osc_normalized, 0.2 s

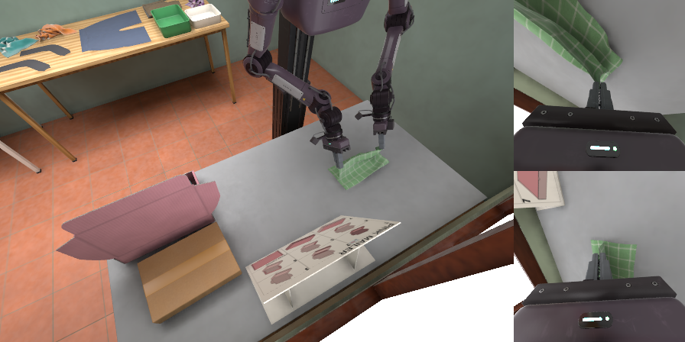R 402 -74 77, 58 1 -82, -82 -2 -58, 2. L 403 152 77, 51 -1 -86, -50 81 -30, 2. Base. Camera 774 -606 885, -52 22 -83, 45 89 -4

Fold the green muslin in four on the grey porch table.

[0.030, 0.004, 0.032, -0.009, 0.033, 0.000, 0.95, 0.028, 0.006, 0.030, 0.069, 0.015, -0.174, 1.00, 0.000, 0.000, 0.000]
